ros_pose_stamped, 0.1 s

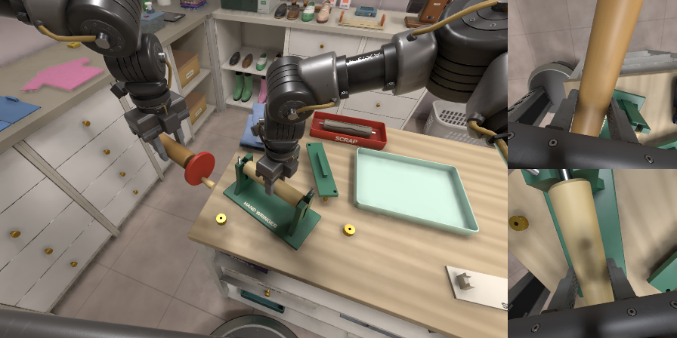R 481 -13 114, 0 0 -100, 82 -57 0, 40. L 479 237 224, 0 0 -100, 84 -54 0, 40. Base. Camera 128 8 590, 65 7 -76, 10 -99 0
right_pose: {position: {x: 0.4809, y: -0.0129, z: 0.1141}, orientation: {x: -0.886, y: -0.464, z: 0.000, w: 0.002}}
right_gripper: {position: 0.0400}
left_pose: {position: {x: 0.4787, y: 0.2367, z: 0.2237}, orientation: {x: -0.878, y: -0.479, z: 0.000, w: 0.001}}
left_gripper: {position: 0.0401}
base: {forward: 0.0000, left: 0.0000, turn_left: 0.000}

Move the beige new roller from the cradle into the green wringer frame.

right_pose: {position: {x: 0.4801, y: -0.0127, z: 0.0813}, orientation: {x: -0.885, y: -0.466, z: -0.001, w: 0.002}}
right_gripper: {position: 0.0300}
left_pose: {position: {x: 0.4785, y: 0.2367, z: 0.2251}, orientation: {x: -0.878, y: -0.479, z: 0.000, w: 0.001}}
left_gripper: {position: 0.0307}
